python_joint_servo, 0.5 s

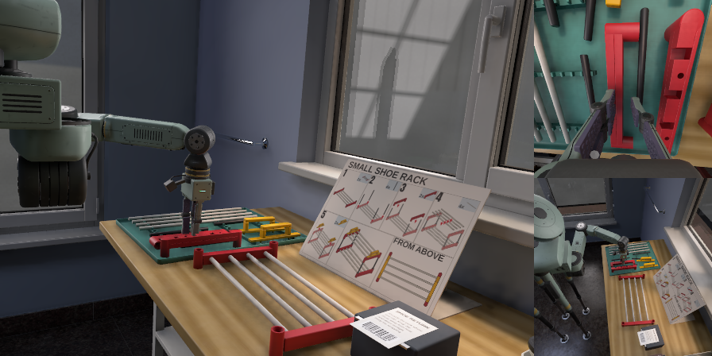R joints -85 100 86 124 83 90 143, 594 167 843, 0 8 -100, -5 -100 -8, 25. Torso joints 615. Base. Camera 94 -875 1200, 57 81 -18, 82 -56 7
arm.servo_j([-1.477, 1.746, 1.506, 2.167, 1.453, 1.577, 2.496])
arm.gripper.move(0.025)
torso.move(0.615)
base.move(0.000, 0.000, 0.000)

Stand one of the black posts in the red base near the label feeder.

arm.servo_j([-1.648, 1.719, 1.458, 2.151, 1.396, 1.593, 2.641])
